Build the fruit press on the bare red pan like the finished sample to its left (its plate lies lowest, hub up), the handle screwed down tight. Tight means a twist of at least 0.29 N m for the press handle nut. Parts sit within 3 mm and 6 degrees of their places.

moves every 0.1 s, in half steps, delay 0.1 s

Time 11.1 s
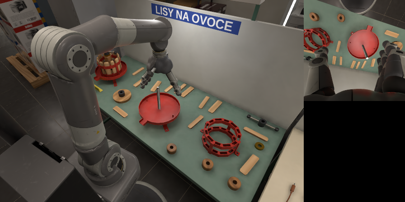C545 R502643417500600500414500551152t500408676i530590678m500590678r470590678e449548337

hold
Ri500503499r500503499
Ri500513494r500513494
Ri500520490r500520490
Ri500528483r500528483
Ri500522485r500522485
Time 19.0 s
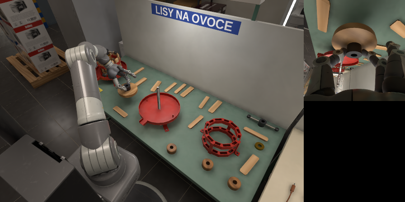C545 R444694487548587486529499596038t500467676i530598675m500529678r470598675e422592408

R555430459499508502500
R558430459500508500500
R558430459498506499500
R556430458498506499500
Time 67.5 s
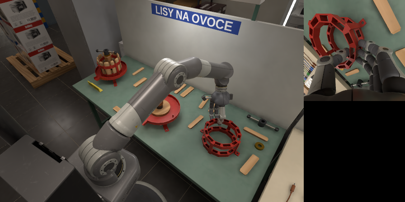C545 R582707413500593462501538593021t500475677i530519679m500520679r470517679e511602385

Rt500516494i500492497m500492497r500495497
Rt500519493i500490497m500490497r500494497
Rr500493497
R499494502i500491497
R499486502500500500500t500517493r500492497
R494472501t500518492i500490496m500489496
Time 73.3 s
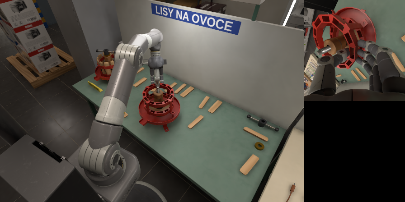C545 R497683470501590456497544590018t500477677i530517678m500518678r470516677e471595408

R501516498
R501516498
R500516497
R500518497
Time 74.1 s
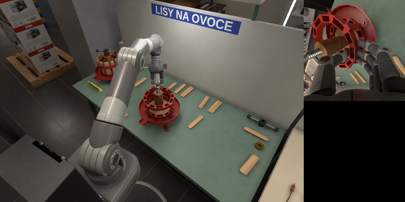C545 R497691470501589454497546589018t500477677i530517678m500518678r470516677e472600411

hold
hold
R500502497500500500500t500513495i500495498m500494498r500496499
Rt500501500i500499500m500499500r500499500
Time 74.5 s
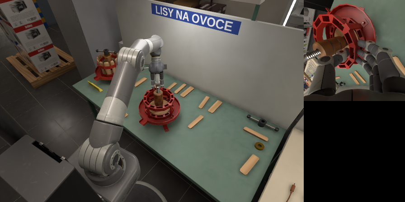C545 R497691470501589454497546589018t500477677i530517678m500518678r470516677e472601411

Rt500499500i500502500m500502500r500502500
R500504500t500497500i500503500m500502500r500503500
Rt500497499i500504500m500504500r500504500
Rt500494499i500509500m500508500r500509500
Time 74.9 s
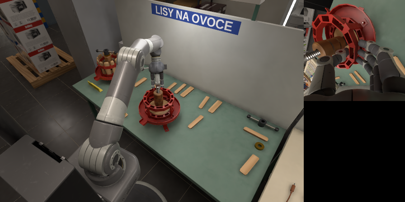C545 R497692470501589455497545589023t500474677i530520678m500521678r470518677e472600410

Rm500508500r500509500
Rt500497499m500505500
Rt500500499i500502500
Rt500501500r500501501
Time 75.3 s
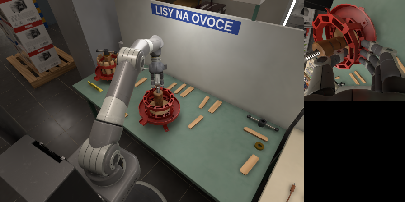C545 R497692470501589454497546589035t500470676i530528678m500528678r470527677e472601411

Rt500501500
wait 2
R500490500
R500476500
R500456500
R500440497
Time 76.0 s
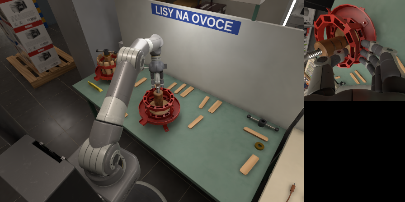C545 R497689470501589454497546589035t500470676i530528678m500528678r470527678e472600410

R501432498
R500436500
R500454500
R500470500
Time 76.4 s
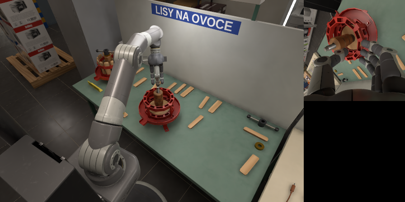C545 R497676470501589454497546589035t500470676i530528678m500528678r470527678e470595408

hold
R500498500
hold
hold
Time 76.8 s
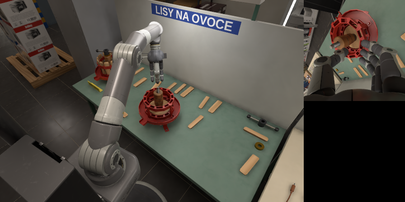C545 R497672470501589454497546589035t500470676i530528678m500528678r470527678e469594408

Ri500501500r500501500
Rt500491504i500515504m500509503r500514503
Rt500471507i500545504m500529506r500545504
Rt500450503i500577491m500543503r500576491
Rt500447497i500572482m500551497r500573482
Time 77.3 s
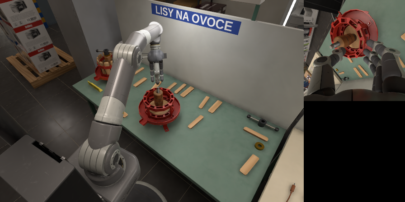C545 R497672470501589454497546589067t500455681i530556683m500546683r470555684e469595408

Rt500464494i500546481m500537494
Ri500519488
Rt500489496i500513490r500509492
Ri500510492r500506495
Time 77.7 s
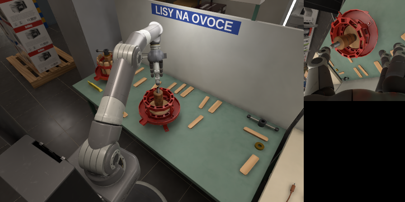C545 R497672470501589454497546589152t500413678i530616664m500589678r470616665e469595408

R498498499t500501499i500507494m500496500r500509493
R488498499500502500500t500511500m500488500
R480500500503504500500t500512500m500488500
R476500499503506500500t500510499m500489499
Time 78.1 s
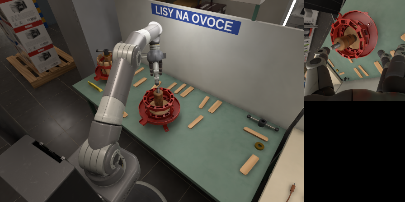C545 R495672470501589454498546589143t500415677i530622659m500581679r470624658e469594408

R471500498504508501500t500508499m500489499
R460504499506510499500t500507500m500489500
R450506499508512499500t500506500m500488500
R446508501508514499500t500507500m500487501
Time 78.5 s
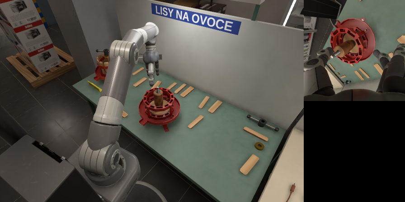C545 R488673470498591458504542590119t500425676i530621660m500568678r470624658e467590406

R447512499508516499500t500507499m500488500
R450522499508514499500t500508500m500488500
R450528499510514500500t500508500m500488500
R450530499510514500500t500509500m500488494
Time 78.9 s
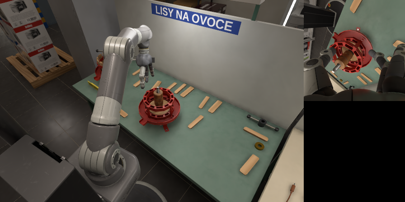C545 R476677470495593464515536592097t500433676i530621660m500553678r470624658e464584402

R453530498508514499500t500510500m500488489
R453534498508514499500t500510500m500487483
R453536498510514497500t500510500m500489488
R453534498510514497500t500510500m500497493
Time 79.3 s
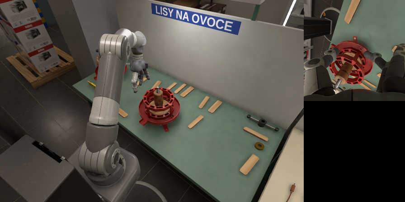C545 R466683470492595470524531592073t500442676i530621660m500538667r470624658e461580400

R453534498510514497500t500511493m500497498
R454536500508514496500t500512488m500497499
R453534498508514496500t500512484
R453534498510514497500t500512487
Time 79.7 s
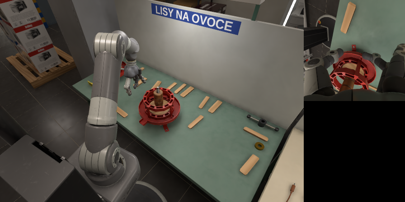C545 R454692470492597478536524590050t500458668i530621660m500531660r470624658e457578399

R453534498510514497500t500507498i500502498m500494498r500499500
R453536498507514498500t500496503i500503497m500499500r500501499
R453536498508514496500t500498499m500501500
R453536498508514496500t500500496
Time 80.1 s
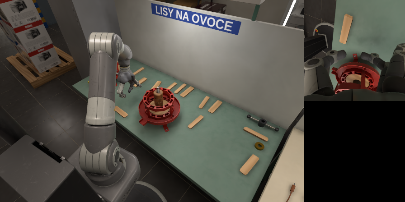C545 R445699470493598483545518587039t500465662i530621661m500527659r470621660e452577398

R451534497508514496500t500503496
R453536498508514496500t500503498
R453536498508514496500t500503500
R454534500507514495500i500505496r500503497
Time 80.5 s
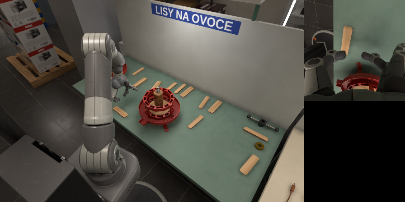C545 R433708470495599491557511582041t500466658i530621661m500530660r470623659e446578399

R456532498507514495500
R456532498507512495500
R460530499507512495500i500501499
R468524498505510497500
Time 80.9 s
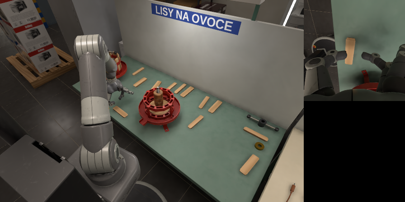C545 R423716470498600495565505576039t500468658i530625657m500530660r470623659e438580401

R477516500504506498500
R484510500504504498500
R487510500504504498500
R491506498
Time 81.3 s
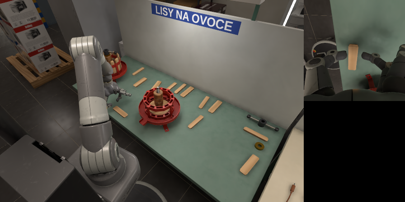C545 R419719470500600498569501572039t500468658i530625657m500530660r470623659e433581402

hold
hold
R500512500
R499526502
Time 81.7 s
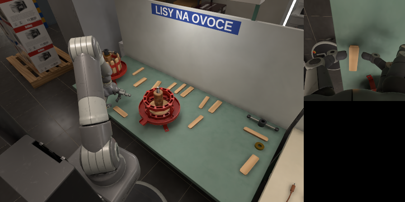C545 R418720470500600499569501572039t500468658i530625657m500530660r470623659e432581401

R499534502
R500534500
R500526500
R500518500
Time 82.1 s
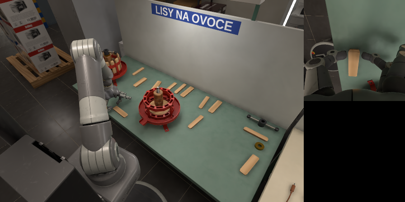C545 R418727470500600499569501572039t500468658i530625657m500530660r470623659e432585405

R500508500
hold
R501500498
hold
Rt500505500m500496501r500502498
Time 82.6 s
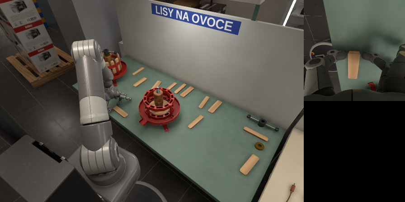C545 R418729470500600499569501572039t500468658i530625657m500530660r470623659e431586406

hold
R500500500t500505500m500495500
Rt500504500m500494500
Rm500494500
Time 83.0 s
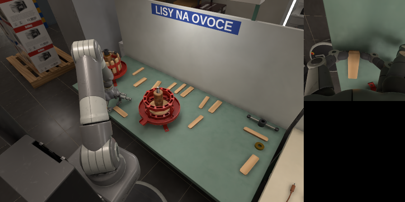C545 R418729470500600499569501572030t500472658i530625657m500526660r470622660e431586406

Rt500498499m500499499
Rt500500498i500498502m500497498r500502498
Ri500494505r500498501
R500498500t500502499i500493506m500496499r500497503
R500492500i500494505r500497503
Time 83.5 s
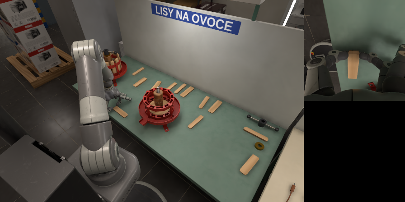C545 R418729470500600499569501572028t500472658i530623659m500523660r470620661e431586406

R503482500502500501500i500493505r500499501
R507466495t500503499r500498501e514476483
R510448490i500495504e515464474
R520432480i500494504e518452461
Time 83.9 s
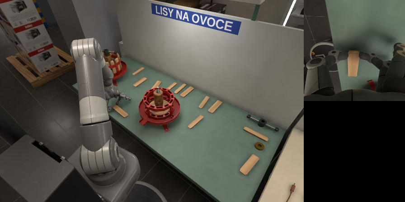C545 R418725469500600500569500572028t500471658i530614666m500523660r470616665e433583404

R531422471i500496503r500496503e522444449
R545422456i500499500r500494504
R558430446i500499500
R563448440
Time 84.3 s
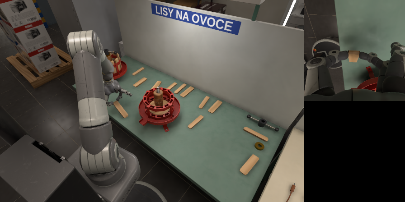C545 R423711464499600500569500572028t500472658i530610669m500523660r470613666e438571392

R563468440i500498501m500496498r500498501
R555486449
R545496459
R531502471
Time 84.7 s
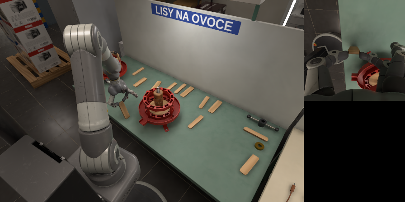C545 R438701450499600501569500572028t500472658i530608669m500523660r470608669e444562380

R519504482
R509504492
hold
hold
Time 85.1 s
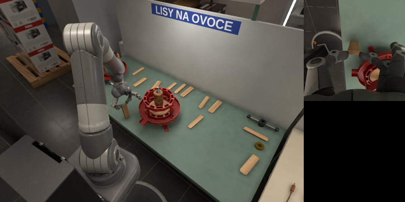C545 R443701446499600500569500572028t500472658i530608669m500523660r470608670e445560377

hold
R492502507
R486500514
R472500526
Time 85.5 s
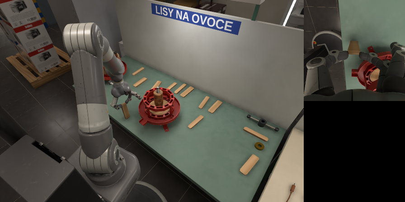C545 R442701447499600500569501572028t500472658i530608669m500523660r470608670e445560378

R460502537
R448510550
R440524557
R437546560
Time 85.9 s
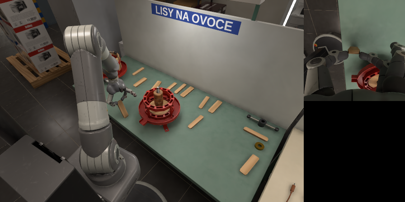C545 R432702456500600499569501572028t500472658i530608669m500523660r470608670e442564383

R440564557
R453576547
R466578534
R478570521
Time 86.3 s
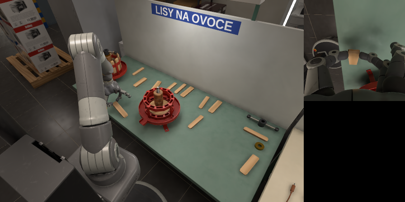C545 R420717467500600499569501572028t500472658i530608669m500523660r470608669e435576398

R487556513
R495540506
R499526502
R500512500
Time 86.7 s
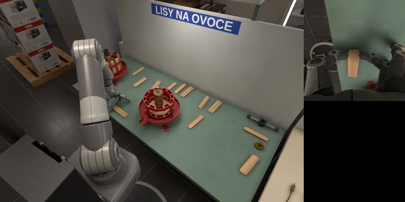C545 R418728470500600499569501572028t500472658i530608669m500523660r470608669e432585405

R500504500
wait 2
Rt500502499m500497499
Rt500501500m500499500
Rt500499500m500501500
Rt500497500m500502500
Rt500496500m500504500
Rt500495500m500505500
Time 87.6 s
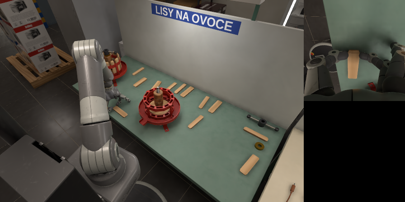C545 R418729470500600500569500572029t500471658i530608669m500524660r470608669e432586406

Rt500497500
hold
hold
hold
hold
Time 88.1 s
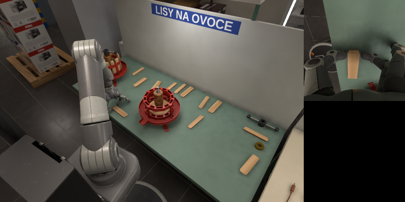C545 R418729470500600500569500572038t500467658i530608669m500528660r470608669e432586406

hold
R500492500
R500482500
R500468500i500505497m500501500r500505497
R501458498t500501500i500510493r500510493
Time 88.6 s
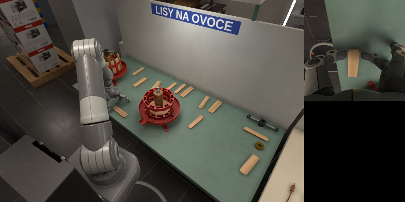C545 R418726470500600500569500572038t500467658i530608669m500529660r470608669e432585405

R501464498i500512491r500513491
R500478500i500511492m500501500r500511492
R500492500i500508494r500507494
Rr500503497
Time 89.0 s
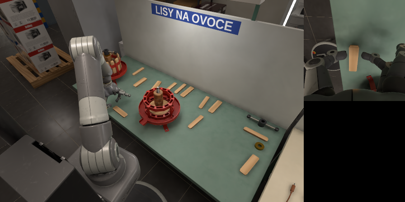C545 R418720470499600500569500572039t500467658i530622659m500530660r470622659e433581402

Rr500503497
Ri500501499r500505496
hold
R499498502r500503497
